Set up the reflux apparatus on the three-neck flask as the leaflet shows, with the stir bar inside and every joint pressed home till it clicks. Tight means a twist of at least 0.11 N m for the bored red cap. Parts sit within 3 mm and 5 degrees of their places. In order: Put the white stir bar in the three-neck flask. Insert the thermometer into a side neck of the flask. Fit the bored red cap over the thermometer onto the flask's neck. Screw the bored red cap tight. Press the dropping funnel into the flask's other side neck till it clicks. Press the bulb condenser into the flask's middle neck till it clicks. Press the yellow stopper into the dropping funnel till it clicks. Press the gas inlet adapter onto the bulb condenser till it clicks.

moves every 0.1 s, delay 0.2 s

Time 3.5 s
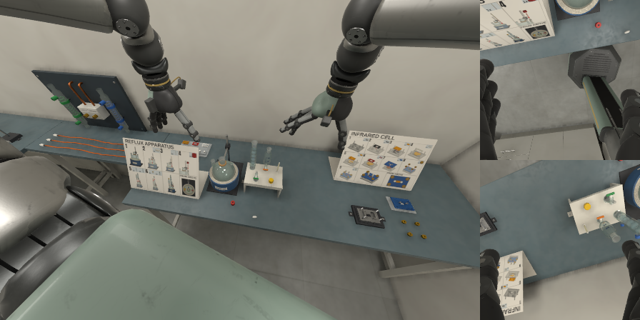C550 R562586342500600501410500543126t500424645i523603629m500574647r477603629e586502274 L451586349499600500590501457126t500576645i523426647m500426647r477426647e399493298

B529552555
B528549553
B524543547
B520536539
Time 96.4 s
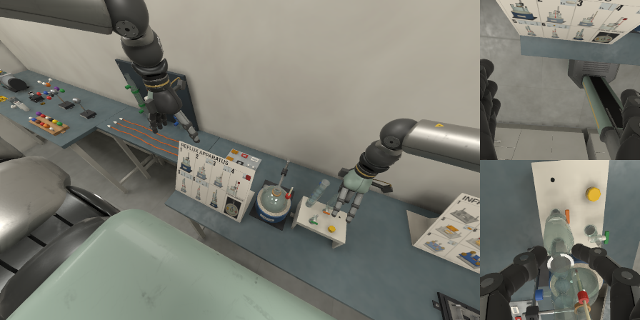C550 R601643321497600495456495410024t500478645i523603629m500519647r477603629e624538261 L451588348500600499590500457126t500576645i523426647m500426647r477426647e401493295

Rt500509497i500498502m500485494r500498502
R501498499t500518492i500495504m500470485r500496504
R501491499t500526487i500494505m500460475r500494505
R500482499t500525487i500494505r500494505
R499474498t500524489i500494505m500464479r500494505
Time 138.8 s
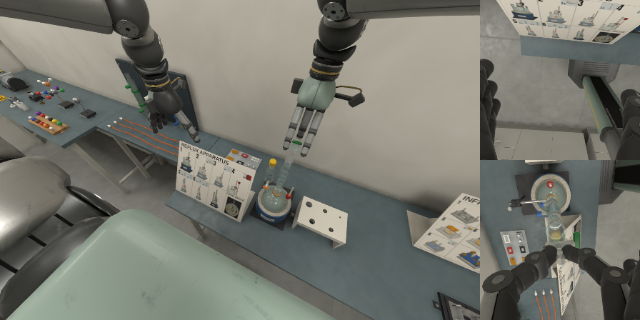C551 R546577337497600493456492411002t500489644i523587641m500509646r477578645e577496270 L452588348500600499590500457126t500576645i523426647m500426647r477426647e402493295

hold
hold
hold
hold
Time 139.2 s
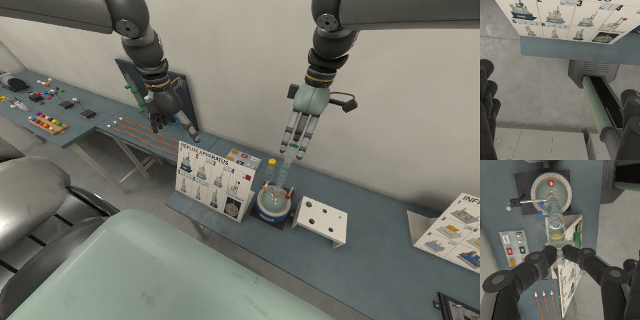C551 R545580337497600493456492411002t500489644i523587641m500509646r477578645e577497271 L451588348500600499590500457126t500576645i523426647m500426647r477426647e401493295

hold
hold
hold
hold
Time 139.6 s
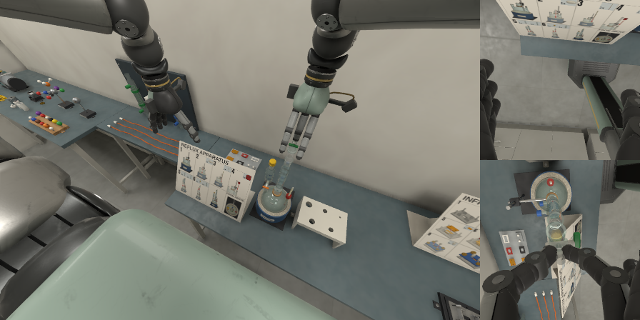C551 R545580337497600493456492410002t500489644i523587641m500509646r477578645e578497271 L451588348500600499590500457126t500576645i523426647m500426647r477426647e401493295

R501499497
R501499496
hold
hold
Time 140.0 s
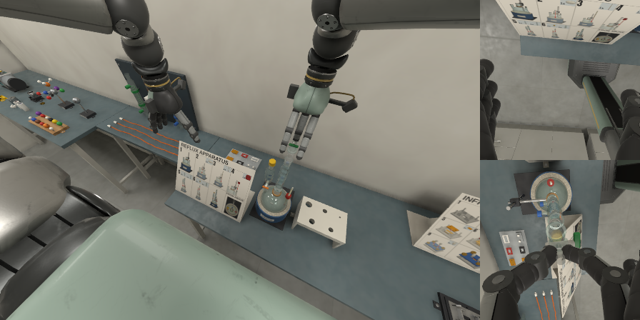C551 R545580337497600493456492411002t500489644i523587641m500509646r477578645e578497271 L451588348500600499590500457126t500576645i523426647m500426647r477426647e401493295

hold
R500501498
R500503498500501500500
R500505498499501501500
R501505498
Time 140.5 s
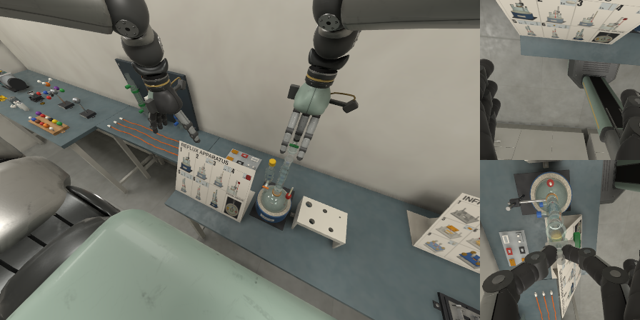C551 R545580337497600493456492411002t500489644i523587641m500509646r477578645e578497271 L451588348500600499590500457126t500576645i523426647m500426647r477426647e401493295

R501505498500501500500
R501505498
R501504498
R500504498
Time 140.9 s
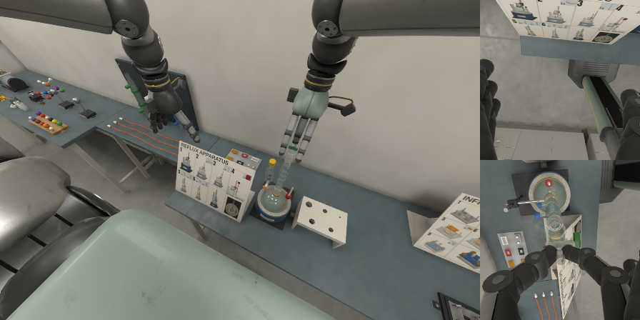C551 R545582337496600492455491411002t500489644i523587641m500509646r477578645e579499272 L451588348500600499590500457126t500576645i523426647m500426647r477426647e401493295

R500504498
R501504498
R501504498
R501504498
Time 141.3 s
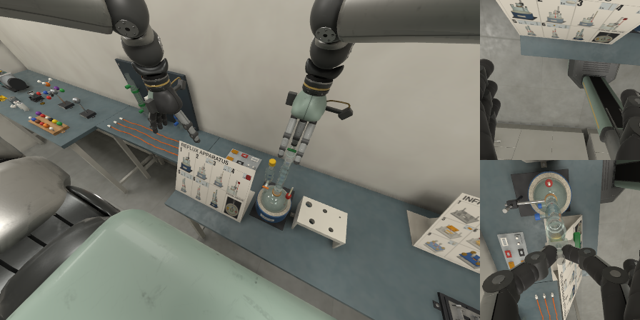C551 R545585337496600492455491411002t500489644i523587641m500509646r477578645e580500272 L451588348500600499590500457126t500576645i523426647m500426647r477426647e401493295

R501505498
R501505497
R501504497
R500503498
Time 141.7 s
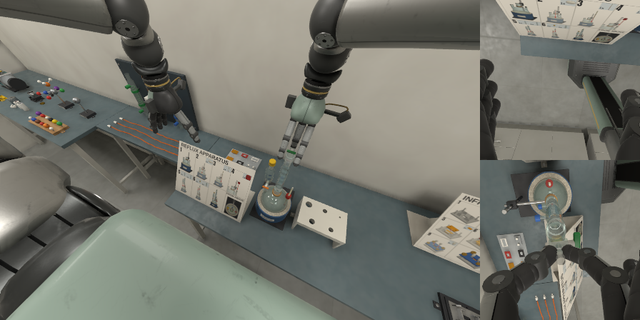C551 R545587337496600492455491411002t500489644i523587641m500509646r477578645e580501273 L451588348500600499590500457126t500576645i523426647m500426647r477426647e401493295

R500504499
R501504498
R501504498
R500504498
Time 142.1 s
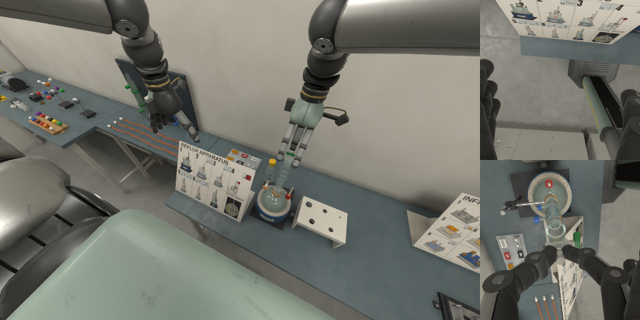C551 R545589337496600492455491411002t500489644i523587641m500509646r477578645e581502274 L451588348500600499590500457126t500576645i523426647m500426647r477426647e401493295

R500505498
R501499498
hold
hold
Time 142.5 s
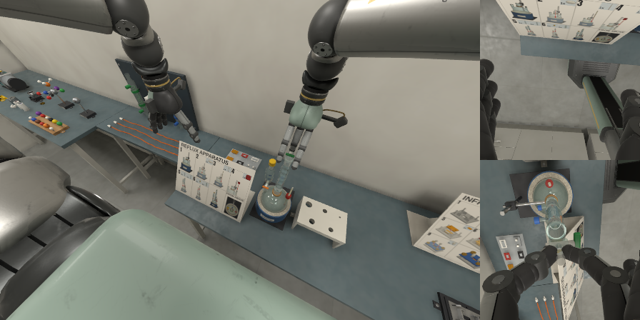C550 R545591337496600492454491411002t500489644i523587641m500509646r477578645e582503274 L451588348500600499590500457126t500576645i523426647m500426647r477426647e401493295

hold
hold
hold
R501500498t500525485i500501499m500461473
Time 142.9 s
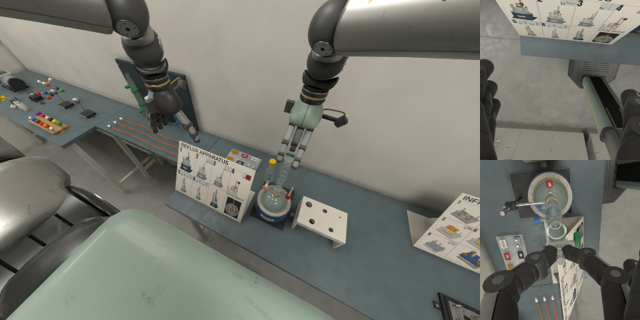C551 R545590337496600492455491411002t500489644i523587641m500509646r477578645e582503274 L451588348500600499590500457126t500576645i523426647m500426647r477426647e401493295

R500502498t500527484m500459470
R500504498i500500499
R501506498t500527484i500497501
R501507497i500495502
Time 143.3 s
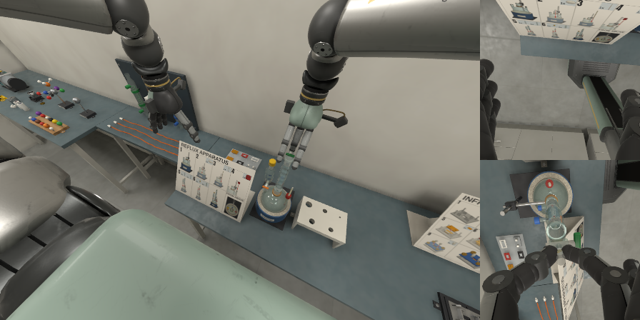C550 R545591337496600492454491411002t500489644i523587641m500509646r477578645e582503274 L451588348500600499590500457126t500576645i523426647m500426647r477426647e401493295

R501509498i500493503
R501511498i500493503
R501499499500500500500
hold
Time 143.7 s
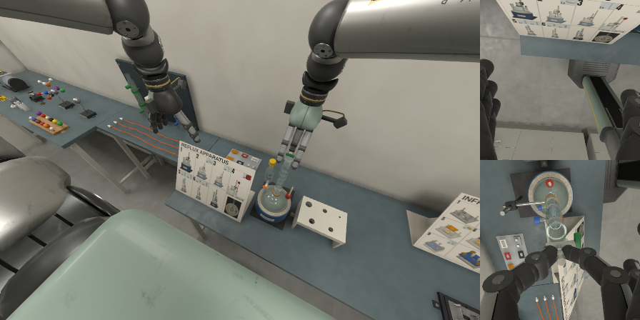C550 R545591337496600493454492411002t500490644i523582643m500509646r477578645e582503275 L451588348500600499590500457126t500576645i523426647m500426647r477426647e401493296

hold
hold
R501500498
hold
